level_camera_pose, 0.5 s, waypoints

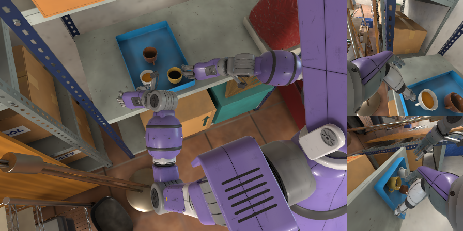R 82 836 527, -26 70 66, -93 0 -36, 88, tips 15 -5 125, 21 98 126, 4 99 126, -13 97 122. L -162 829 431, -9 73 68, 96 -13 26, 93, tips 15 7 124, 21 -101 125, 4 -101 126, -13 -99 122. Camera 1702, -1 93 36, 100 1 0
R520709382474570566407500464088t500500500i500500500m500500500r500500500 L460707358491573568596487526093t500500500i500500500m500500500r500500500

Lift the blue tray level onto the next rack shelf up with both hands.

R526705369474570566407500464096t500493498i500508498m500508499r500509500 L465703344492573568596487525096t500505499i500495499m500495500r500492500
